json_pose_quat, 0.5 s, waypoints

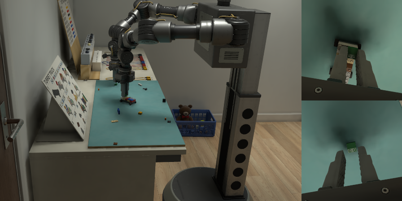R 567 -316 51, 0 0 -100, -39 -92 0, 22. L 524 -50 54, 0 0 -100, -69 -72 0, 15. Base. Camera 610 1610 668, -13 -92 -36, -99 12 4
{"right": {"position": [0.567, -0.316, 0.051], "rotation": [0.001, -0.980, 0.200, 0.000], "gripper": 0.022}, "left": {"position": [0.524, -0.050, 0.054], "rotation": [0.000, 0.928, -0.373, 0.000], "gripper": 0.015}, "base": [0.000, 0.000, 0.000]}

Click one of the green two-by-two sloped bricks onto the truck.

{"right": {"position": [0.568, -0.315, 0.051]}, "left": {"position": [0.524, -0.050, 0.047], "rotation": [0.000, 0.928, -0.373, -0.002], "gripper": 0.000}, "base": [0.000, 0.000, 0.001]}
